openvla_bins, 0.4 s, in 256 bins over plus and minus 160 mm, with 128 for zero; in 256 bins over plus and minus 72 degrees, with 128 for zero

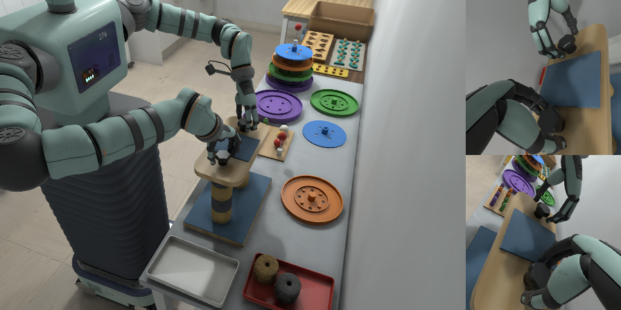R -26 2 786, -5 75 66, 73 -42 53, 45, tips 13 11 105, 18 68 105, 4 68 106. L 32 -92 891, -4 74 67, -43 -63 65, 44, tips 13 -11 105, 18 -68 106, 3 -68 105. Base. Camera 787, 4 -74 -67

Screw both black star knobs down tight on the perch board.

129 128 128 132 60 68 123 128 132 128 128 124 128 128 124 127 128 129 128 133 60 67 123 128 125 128 128 132 128 128 131 128 128 128 128
